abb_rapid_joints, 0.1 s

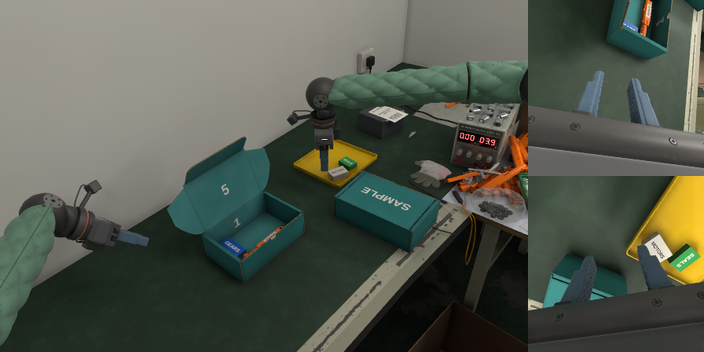R joints 86 53 -92 89 88 -84 -10, 850 -389 866, 0 1 -100, 72 -69 -1, 54. L joints 84 39 -91 73 132 -73 -53, 909 162 908, -19 -69 -70, -94 -8 34, 32. Torso joints 602. Base. Camera 158 338 1557, 65 -48 -59, -65 -76 -10
T_ROB_R: MoveAbsJ [85.9,53.3,-92.0,89.3,87.8,-84.4,-10.0], vmax, fine, tool0;
T_ROB_R: g_MoveTo 53.9;
T_ROB_L: MoveAbsJ [84.1,39.1,-90.6,73.0,132.1,-72.6,-52.7], vmax, fine, tool0;
T_ROB_L: g_MoveTo 32.0;
Set_torso [602.1];
Set_base [0.0,0.0,0.0];

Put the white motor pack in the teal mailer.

T_ROB_R: MoveAbsJ [85.6,55.9,-92.1,85.4,87.6,-83.8,-34.1], vmax, fine, tool0;
T_ROB_L: MoveAbsJ [84.2,39.1,-90.6,73.0,132.1,-72.7,-52.5], vmax, fine, tool0;
Set_torso [599.1];
